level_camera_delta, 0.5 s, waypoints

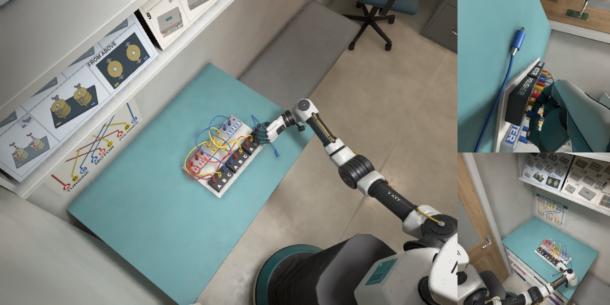R 164 1216 632, -86 45 25, -28 -2 -96, 0, tips 15 35 106, 19 55 110, 7 44 64, -10 42 58, -22 42 52. Base. Camera 1272, 5 91 41, 100 -5 0

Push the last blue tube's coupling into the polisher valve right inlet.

R502514498500500500501t505525482i506473477m500501499r500500500l500500499 B500500499
